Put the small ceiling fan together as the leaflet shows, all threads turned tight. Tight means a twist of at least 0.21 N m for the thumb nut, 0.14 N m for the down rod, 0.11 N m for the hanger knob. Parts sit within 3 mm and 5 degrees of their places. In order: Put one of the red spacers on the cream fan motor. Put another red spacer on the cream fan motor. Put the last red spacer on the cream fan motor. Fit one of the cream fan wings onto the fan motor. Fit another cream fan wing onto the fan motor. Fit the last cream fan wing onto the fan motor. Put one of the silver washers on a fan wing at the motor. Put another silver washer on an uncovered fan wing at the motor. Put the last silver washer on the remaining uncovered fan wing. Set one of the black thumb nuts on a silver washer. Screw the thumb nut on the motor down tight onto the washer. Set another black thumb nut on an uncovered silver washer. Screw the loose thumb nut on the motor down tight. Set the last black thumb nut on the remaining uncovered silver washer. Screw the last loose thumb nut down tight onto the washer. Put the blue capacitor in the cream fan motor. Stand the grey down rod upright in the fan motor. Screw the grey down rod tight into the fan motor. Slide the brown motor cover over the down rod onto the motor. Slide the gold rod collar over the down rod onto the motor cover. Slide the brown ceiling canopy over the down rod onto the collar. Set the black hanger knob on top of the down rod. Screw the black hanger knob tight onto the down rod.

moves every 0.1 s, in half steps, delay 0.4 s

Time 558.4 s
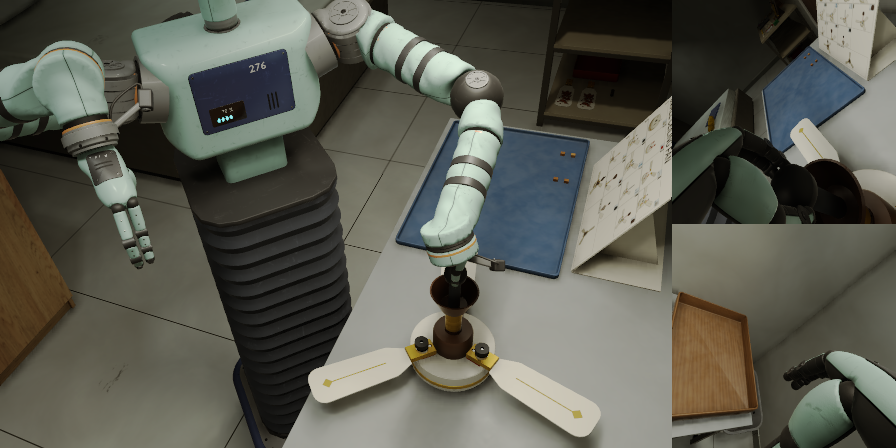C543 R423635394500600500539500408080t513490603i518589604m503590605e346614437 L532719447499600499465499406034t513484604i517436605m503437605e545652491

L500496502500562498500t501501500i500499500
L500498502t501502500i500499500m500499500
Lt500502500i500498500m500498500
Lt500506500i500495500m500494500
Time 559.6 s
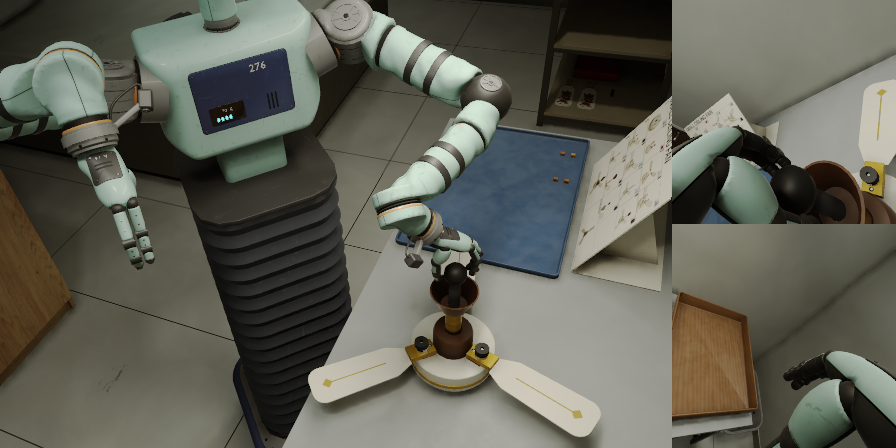C543 R423635395500600500539500408080t513490603i518589604m503590605e346614436 L532719447500600500405500469049t513492604i518430605m503430605e550659498

L501494504500394500500
L501496506500394500500
L501498506500394500500
L501496504500394500500
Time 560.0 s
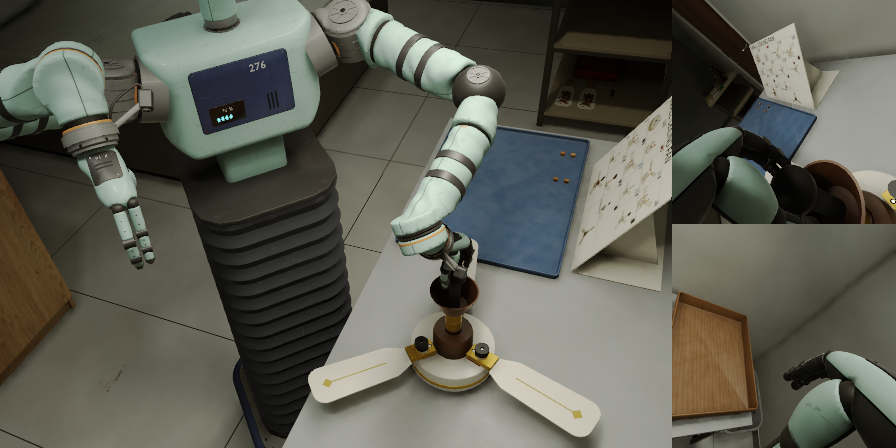C543 R423636394500600500539500408080t513490603i518589604m503590605e346614436 L532719447500600500456500410049t513492604i518430605m504430605e544650489

L500498502500394500500e531516538
L500498502498394500500e544528556
L499498504498394502500e549530571
L501498506498394502500
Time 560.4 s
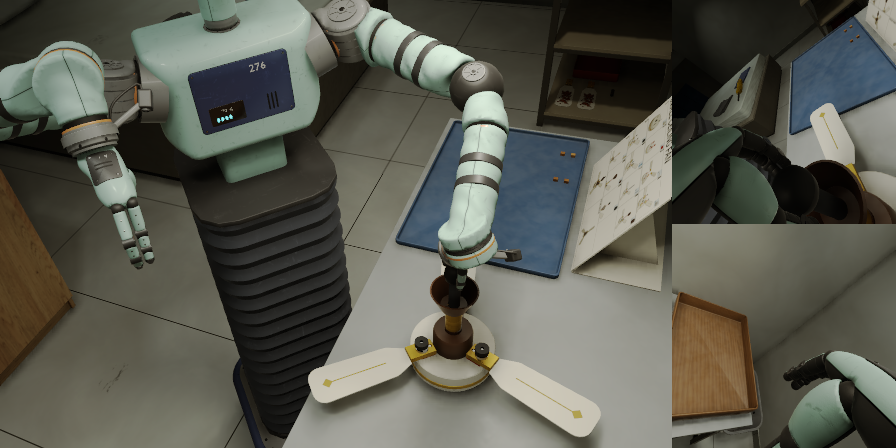C543 R423635394500600500539500408080t513490603i518589604m503590605e346614437 L532719447501600500535500406049t513492604i518430605m504430605e546649491

L501498506498392500500
L499496504498392500500
L498496502498394500500t500495500i500504500m500504500
L498498502498394500500t500489500i500510500m500509500
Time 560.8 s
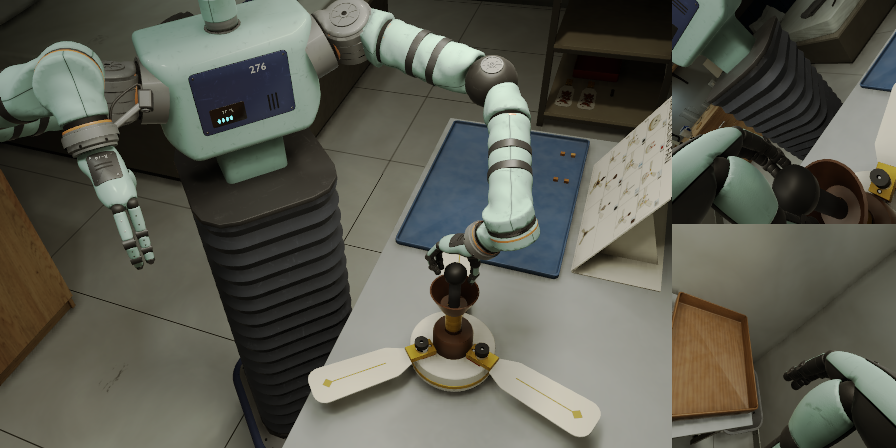C543 R423636394500600500539500408080t513490603i518589604m503590605e346614437 L532719447500600501593500462049t513492604i518430605m504430605e556654506

L497498503498408500500t500495500i500502500m500501500
L495496503498452500500t501488498i500507499m500503499
L497496503498504500500t502481496i499512498m500504499
L498498502500556498500t503476494i499515497m500507498
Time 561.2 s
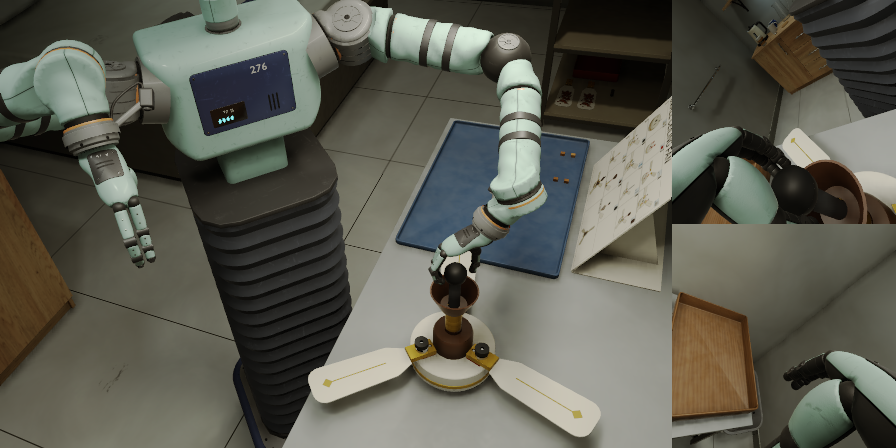C543 R424635395500600500539500408080t513490603i518589604m503590605e346614436 L533719447500600501590499543045t513490604i518432605m504432605e564650523

L498498500500592498500t502478495
L496500501500606500500t502477494i500517496m500508498e473530426
L495500503500610500500
L497500503500610500500
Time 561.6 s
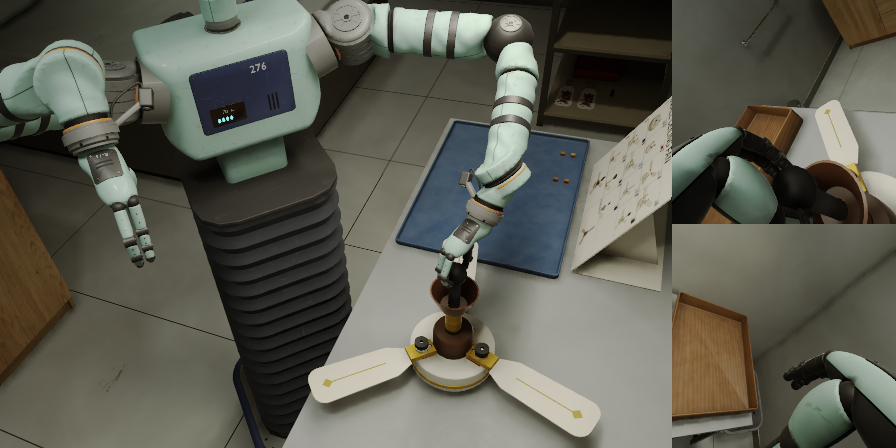C543 R424635395500600500539500408080t513490603i518589604m503590605e346614436 L533719447500600500579500561036t512484604i517435605m504436605e564650524

L497500503500608500500
L497500503500608498500e450502417
L497500503500610498500
L499500504502610498500
